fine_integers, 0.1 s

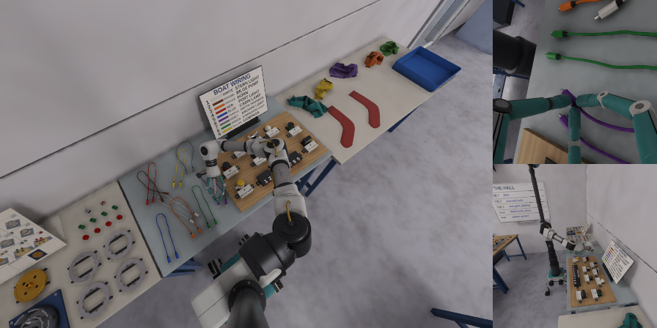R 403 -114 25, -63 31 -71, 63 -31 -71, 7, tips 0 -12 199, 8 4 199, -7 4 199. Base. Camera 34 -45 1103, 38 -27 -89, -59 -81 0
40341,-11390,2483,-20579,-12757,5286,664,0,-1197,19897,805,361,19897,-745,381,19890,0,0,0

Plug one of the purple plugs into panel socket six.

40355,-11392,7142,-21322,-11560,4697,0,0,-1176,19890,-9,242,19653,82,268,19645,4,0,1
